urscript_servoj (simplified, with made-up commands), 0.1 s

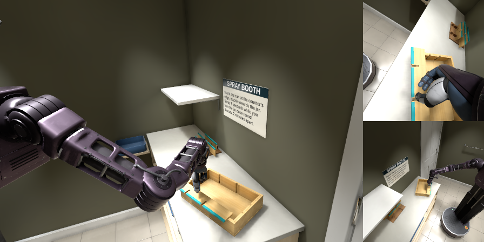R joints 8 50 -4 83 54 -79 -22, 398 -416 976, -39 -14 -91, 86 29 -41, 13, tips 13 27 104, 20 52 105, 5 53 105, -8 34 55, -18 33 49. Torso joints 878. Base. Camera -216 -630 1510, 87 36 -34, 35 -93 -9
servoj([0.1462, 0.8676, -0.0732, 1.4502, 0.9444, -1.3784, -0.3838])
rq_move(215)
set_thumb([0.013, 0.027, 0.104])
set_index([0.020, 0.052, 0.105])
set_middle([0.005, 0.053, 0.105])
set_ring([-0.008, 0.034, 0.055])
set_little([-0.018, 0.033, 0.049])
set_torso([0.878])
set_base([0.000, 0.000, 0.0000])

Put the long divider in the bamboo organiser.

servoj([0.2270, 0.9162, -0.2221, 1.4185, 0.9971, -1.3997, -0.4748])
rq_move(204)
set_thumb([0.013, 0.025, 0.104])
set_index([0.020, 0.053, 0.105])
set_middle([0.005, 0.054, 0.105])
set_ring([-0.008, 0.034, 0.056])
set_little([-0.018, 0.033, 0.050])
